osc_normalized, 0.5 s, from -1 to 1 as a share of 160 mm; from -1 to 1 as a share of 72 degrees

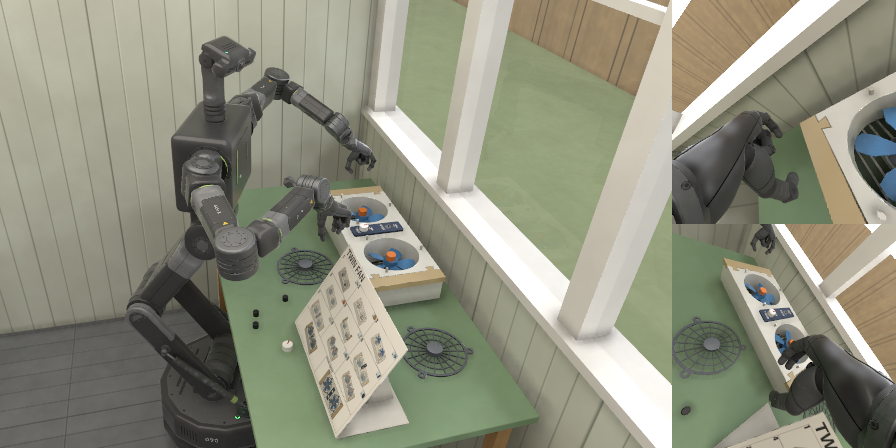R 360 -145 1055, 1 -1 -100, 55 83 0, 42, tips 15 18 124, 24 75 125, 7 76 125, -10 40 66, -21 39 60. L 422 438 963, 0 0 -100, -86 -50 0, 39, tips 15 -10 115, 15 -84 117, 7 -43 74, -10 -40 66, -22 -39 59. Base. Camera 450 -1570 2006, -4 84 -54, 99 9 6

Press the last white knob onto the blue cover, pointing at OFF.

[-0.250, -0.660, -0.180, 0.001, -0.001, 0.358, 0.11, 0.000, 0.000, 0.000, 0.000, 0.000, 0.000, 0.000, 0.000, 0.000, 0.000, 0.000, 0.000, 0.000, 0.000, 0.000, -0.002, -0.002, 0.002, 0.000, 0.000, 0.000, 0.19, 0.000, 0.000, 0.000, 0.000, 0.000, 0.000, 0.000, 0.000, 0.000, 0.000, 0.000, 0.000, 0.000, 0.000, 0.000, 0.000, 0.000, 0.000]
